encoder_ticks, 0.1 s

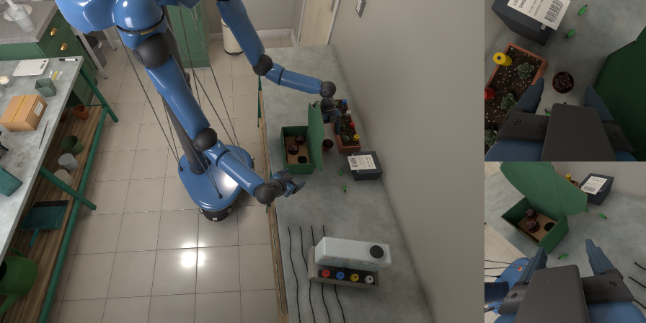R joints 15 23 67 55 -89 -89, 609 -172 160, 24 78 -57, 96 -29 0, 78. L joints 2 24 67 22 -71 -49, 661 157 105, 37 -34 -87, -68 -73 0, 80. Torso joints 801. Base. Camera 700 -716 1161, -28 44 -85, 88 48 -4
2223,2311,2808,2674,1038,1032,78,2071,2321,2814,2300,1245,1493,80,801,0,0,2048

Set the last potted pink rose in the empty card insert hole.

2223,2311,2808,2674,1038,1032,78,2071,2327,2784,2303,1268,1484,80,801,0,0,2048
